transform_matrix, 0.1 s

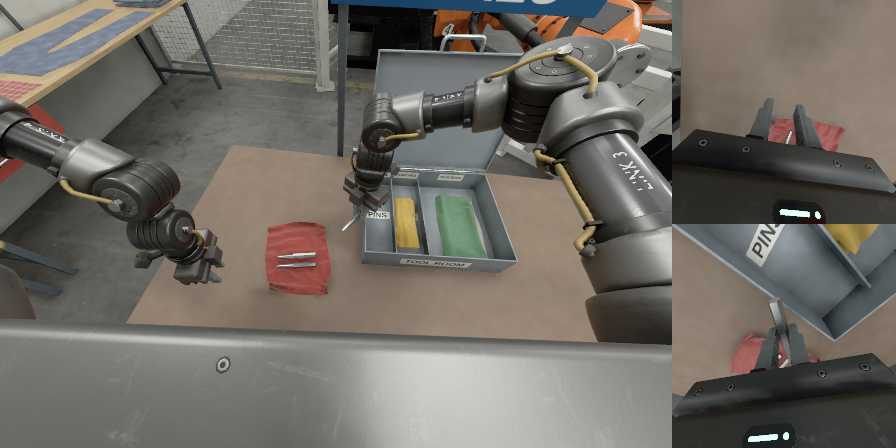R 498 -52 945, -7 7 -100, -67 -74 0, 15. L 311 308 941, 0 -1 -100, 99 11 0, 29. Base. Head 2 58. Camera 119 3 1492, 53 2 -85, 4 -100 0
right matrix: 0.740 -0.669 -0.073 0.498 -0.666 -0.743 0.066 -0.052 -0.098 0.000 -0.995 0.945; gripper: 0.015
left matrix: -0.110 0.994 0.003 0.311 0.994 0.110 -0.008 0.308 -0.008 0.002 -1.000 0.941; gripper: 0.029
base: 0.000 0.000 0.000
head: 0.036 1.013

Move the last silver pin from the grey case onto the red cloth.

right matrix: 0.653 -0.755 -0.065 0.475 -0.750 -0.656 0.083 -0.026 -0.105 -0.006 -0.994 0.946; gripper: 0.000
head: 0.038 1.013
